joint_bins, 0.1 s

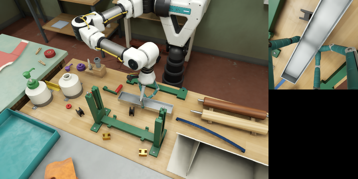R joints 92 31 -91 111 -99 87 74, 453 -18 66, 9 1 -100, -99 -11 -10, 42, tips 0 -43 199, 5 19 193, -5 19 193. Torso joints 290. Base. Camera 994 237 830, -57 -34 -75, -46 89 -5

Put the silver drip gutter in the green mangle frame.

128 129 128 118 129 127 120 39 128 128 128 128 128 128 128 128 128 128 128 128 128
